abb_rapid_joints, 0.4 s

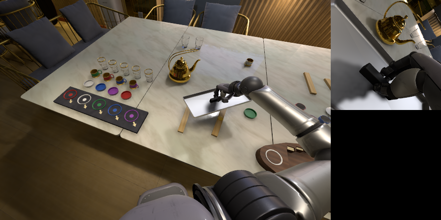R joints 143 98 34 107 -105 -52 13, 464 -389 167, 1 0 -100, 100 4 1, 9, tips 12 30 105, 18 51 107, 3 52 108, -8 34 55. Torso joints 762. Base. Head -15 55. Camera 120 -22 674, 56 -15 -82, -26 -97 0
MoveAbsJ [143.3,98.1,34.1,107.0,-104.8,-52.3,12.8], vmax, fine, tool0;
g_MoveTo 9.0;
Set_thumb [12.3,29.9,105.3];
Set_index [18.5,51.3,107.2];
Set_middle [3.3,51.6,107.6];
Set_ring [-8.1,33.9,55.2];
Set_torso [761.7];
Set_base [0.0,0.0,0.0];
Set_head [-15.0,54.9];

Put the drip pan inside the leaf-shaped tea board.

MoveAbsJ [143.3,99.3,35.2,106.6,-105.8,-54.3,13.4], vmax, fine, tool0;
g_MoveTo 0.0;
Set_thumb [12.2,47.2,99.3];
Set_index [17.8,43.2,104.9];
Set_middle [3.7,42.6,103.8];
Set_ring [-7.9,34.1,55.2];
